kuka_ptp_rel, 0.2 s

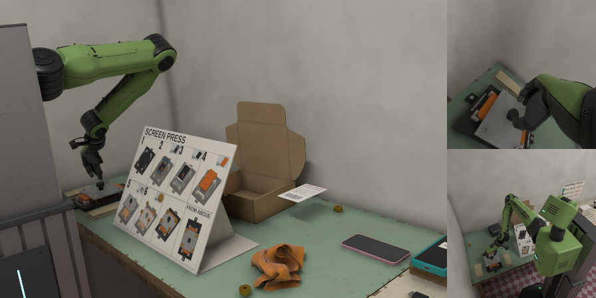R joints -50 99 136 -51 90, 364 -334 92, 6 -16 -98, 100 7 5, 34, tips 14 22 124, 24 71 125, 6 71 125, -10 40 66. Torso joints 673. Base. Camera -1120 67 528, 82 -50 -26, -54 -83 -10

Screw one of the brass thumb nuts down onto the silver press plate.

PTP_REL {A1 -0.05, A2 0.54, A3 0.14, A4 -0.18, A5 0.53}
GRIP(34.0)
SET_torso({t1 14.3})
